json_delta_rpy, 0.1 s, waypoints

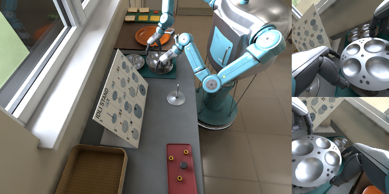R 528 -168 64, 0 16 -99, 100 8 1, 49, tips 11 0 124, 20 94 125, 6 34 76. L 505 -17 64, 4 -15 -99, -97 -24 0, 48, tips 12 0 124, 22 -93 125, 6 -34 76. Base. Camera 788 737 810, -12 -59 -80, -97 25 -3

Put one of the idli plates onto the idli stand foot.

{"right": {"position": {"x": 40.3, "y": -26.3, "z": 41.8}, "rotation": {"roll": 0.5, "pitch": -0.1, "yaw": -4.4}, "grip": 0.50, "thumb": {"thumb_x": 4.2, "thumb_y": 1.5, "thumb_z": 0.5}, "index": {"index_x": 1.6, "index_y": -1.9, "index_z": 0.1}, "middle": {"middle_x": 0.0, "middle_y": 0.0, "middle_z": -0.1}}, "left": {"position": {"x": 57.4, "y": -31.7, "z": 42.1}, "rotation": {"roll": -0.5, "pitch": -0.2, "yaw": -4.9}, "grip": 0.49, "thumb": {"thumb_x": 3.7, "thumb_y": -1.3, "thumb_z": 0.3}, "index": {"index_x": 1.7, "index_y": 1.6, "index_z": 0.3}, "middle": {"middle_x": 0.0, "middle_y": 0.0, "middle_z": -0.1}}, "base": {"forward": -0.1, "left": -0.4, "turn_left": 0.0}}
